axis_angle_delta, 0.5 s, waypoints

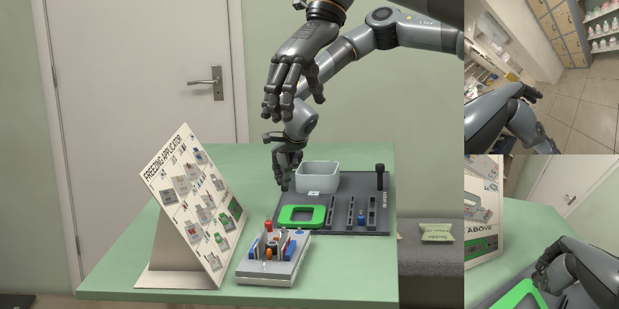R 597 -327 98, 1 0 -100, 25 -97 0, 10, tips 17 31 123, 25 58 124, 6 58 125, -14 43 56. L 601 336 463, 0 0 -100, -71 -71 0, 96, tips 17 13 122, 29 -106 123, 6 -107 125, -18 -107 121. Camera 682 1517 748, 2 -96 -29, -100 0 -7

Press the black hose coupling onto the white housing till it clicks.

right position: 1.1 11.8 0.2; rotation: 0.28 0.96 -0.01 0.2; gripper: 0.0; thumb: 0.0 1.1 -0.3; index: 0.0 -0.4 -0.1; middle: 0.0 -0.8 -0.4; ring: 0.0 0.0 0.0
left position: 0.1 0.0 0.0
